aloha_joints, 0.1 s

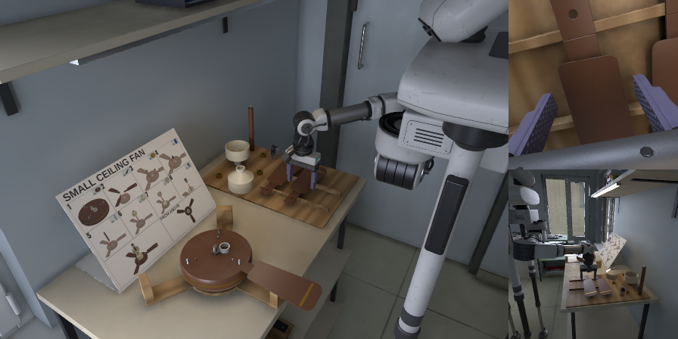R joints 89 93 -100 129 -94 80 -51, 576 -163 851, 0 0 -100, 100 0 0, 79. Torso joints 641. Base. Camera 102 836 1624, 46 -69 -55, -84 -54 -2
[1.560, 1.631, -1.742, 2.246, -1.636, 1.402, -0.885, 0.72, 0.641, 0.000, 0.000, 0.000]

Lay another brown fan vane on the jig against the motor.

[1.564, 1.610, -1.786, 2.230, -1.678, 1.378, -0.900, 0.72, 0.641, 0.000, 0.000, 0.000]
